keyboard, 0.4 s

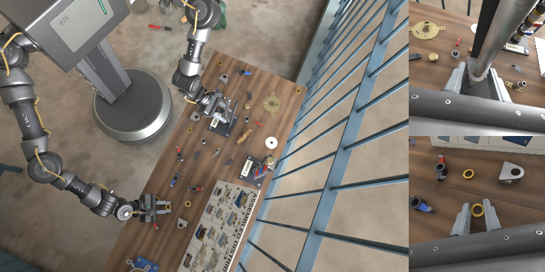R -162 1241 10, 76 64 5, 6 0 -100, 24. L 90 1133 391, 71 63 -33, -42 0 -91, 41. Base. Camera 2016, 0 97 25, 100 0 0

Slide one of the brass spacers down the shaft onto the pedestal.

R> x22 L> a1 f71 i1 j1 x3
